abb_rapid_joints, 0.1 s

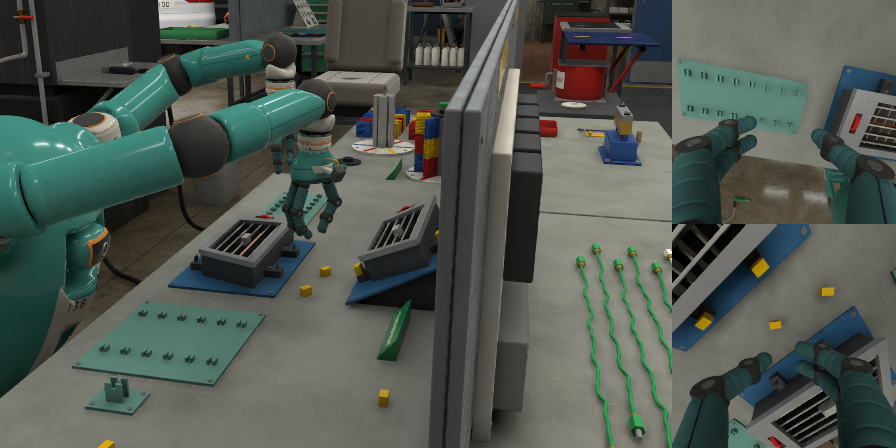R joints 134 16 -81 53 -74 95 22, 529 123 91, -2 -2 -100, -72 -70 3, 25, tips 0 -22 144, 12 20 146, -12 20 146. L joints 118 105 -71 107 -70 102 -59, 435 400 143, 0 0 -100, -3 -100 0, 60, tips 0 39 145, 12 -38 147, -12 -38 147. Torso joints 372. Base. Camera 663 -1210 554, -6 94 -32, 100 7 0
T_ROB_R: MoveAbsJ [134.3,16.0,-80.6,52.6,-73.8,95.3,21.6], vmax, fine, tool0;
T_ROB_R: g_MoveTo 24.7;
T_ROB_R: Set_thumb [0.0,-21.7,144.3];
T_ROB_R: Set_index [11.5,19.9,145.9];
T_ROB_R: Set_middle [-11.5,20.3,146.0];
T_ROB_L: MoveAbsJ [117.8,104.6,-70.6,107.2,-69.9,101.8,-59.2], vmax, fine, tool0;
T_ROB_L: g_MoveTo 59.8;
T_ROB_L: Set_thumb [0.0,39.1,145.5];
T_ROB_L: Set_index [11.5,-37.7,146.5];
T_ROB_L: Set_middle [-11.5,-37.9,146.8];
Set_torso [371.7];
Set_base [0.0,0.0,0.0];

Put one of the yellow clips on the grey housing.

T_ROB_R: MoveAbsJ [133.3,15.3,-80.8,50.0,-74.9,95.2,13.3], vmax, fine, tool0;
T_ROB_R: g_MoveTo 30.6;
T_ROB_R: Set_thumb [0.0,-24.7,145.2];
T_ROB_R: Set_index [11.5,23.1,146.8];
T_ROB_R: Set_middle [-11.5,23.9,146.8];
T_ROB_L: g_MoveTo 60.1;
T_ROB_L: Set_thumb [0.0,39.0,145.6];
T_ROB_L: Set_index [11.5,-37.7,146.7];
T_ROB_L: Set_middle [-11.5,-38.2,146.8];
